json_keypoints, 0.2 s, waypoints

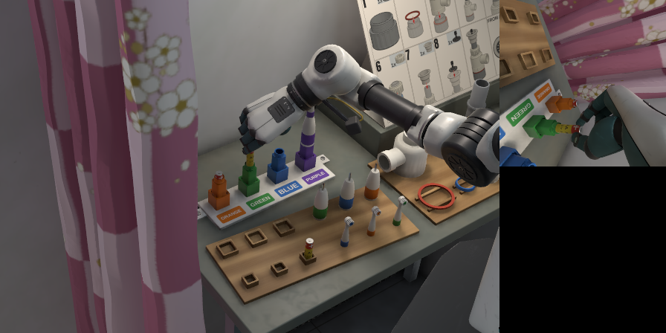R 600 -316 923, 53 -7 -84, 18 98 3, 3, tips 15 33 124, 17 57 126, 7 45 63, -10 43 56, -22 42 51. Base. Camera -25 711 1930, 39 -64 -66, -84 -55 4
{"arm": {"points": [536.6, -307.4, 1024.7, 598.1, -327.5, 923.0, 602.2, -305.1, 923.6], "thumb": [15.0, 32.8, 124.0], "index": [16.7, 56.6, 125.7], "middle": [6.8, 44.6, 62.7], "ring": [-10.0, 43.2, 55.8], "little": [-22.0, 42.0, 50.6]}, "base": [0.0, 0.0, 0.000]}

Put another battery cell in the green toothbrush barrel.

{"arm": {"points": [536.3, -306.8, 1009.7, 598.0, -325.6, 908.0, 601.7, -305.9, 908.5], "thumb": [18.0, 43.8, 121.0], "index": [17.9, 45.7, 121.8], "middle": [6.8, 44.5, 62.6], "ring": [-10.1, 43.4, 55.7], "little": [-21.6, 42.1, 50.5]}, "base": [-0.1, -0.1, 0.000]}
